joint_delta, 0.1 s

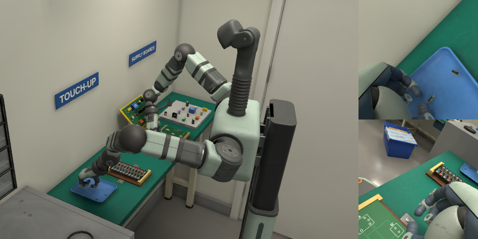R joints 127 24 -16 99 -41 -53 -80, 374 -265 59, -40 2 -92, 5 100 -1, 4, tips 14 27 90, 15 51 92, 6 36 62, -8 34 55. L joints 108 16 46 94 41 20 -17, 573 102 14, -1 1 -100, -100 4 1, 4, tips 14 -27 91, 15 -51 92, 5 -37 62, -8 -34 55. Torso joints 688. Base. Camera 89 1257 1049, 11 -86 -49, -98 -18 8

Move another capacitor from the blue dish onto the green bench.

R500500500500500500500501t500501500i500500500m499500500r500500499 L494493499492492501494501t500500500i500500500m500500500r500500500 B500500500
